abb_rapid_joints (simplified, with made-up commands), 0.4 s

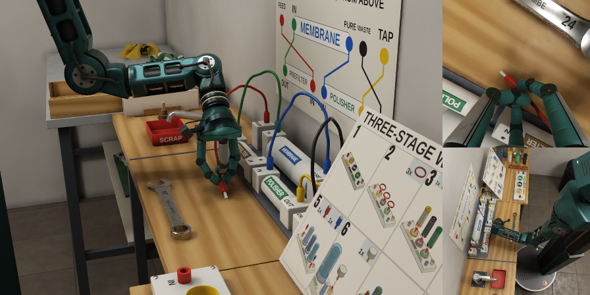R joints 26 8 87 -48 -85 -101, 366 -254 30, -4 -15 -99, 25 95 -16, 8, tips 0 18 128, 8 5 150, -8 5 151. Torso joints 756. Base. Camera -184 -1300 538, 44 83 -34, 88 -48 -3
MoveAbsJ [25.7,8.3,86.9,-48.2,-85.2,-101.2], v10, fine, tool0;
g_MoveTo 8.1;
Set_thumb [0.0,17.6,128.2];
Set_index [8.4,4.8,150.2];
Set_middle [-8.5,4.9,150.9];
Set_torso [756.1];
Set_base [0.0,0.0,0.0];

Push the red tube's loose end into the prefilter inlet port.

MoveAbsJ [25.7,8.4,91.9,-48.2,-88.6,-104.4], v80, fine, tool0;
g_MoveTo 11.9;
Set_thumb [0.0,17.3,129.3];
Set_index [-11.3,-6.4,136.6];
Set_middle [10.5,-6.0,137.0];
